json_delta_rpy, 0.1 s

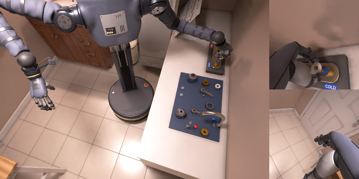R 351 -409 323, 0 0 -100, 100 0 0, 96, tips 15 -12 123, 21 106 124, 4 106 125, -13 107 122, -28 104 102. L 212 679 138, -4 0 -100, 0 -100 0, 24, tips 15 -26 124, 24 -65 125, 7 -66 125, -11 -43 55, -22 -42 51. Base. Camera 800 0 1011, -49 3 -87, 21 97 -8

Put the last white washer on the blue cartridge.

{"left": {"position": {"x": 0.1, "y": -0.5, "z": -2.0}, "grip": 0.10}}
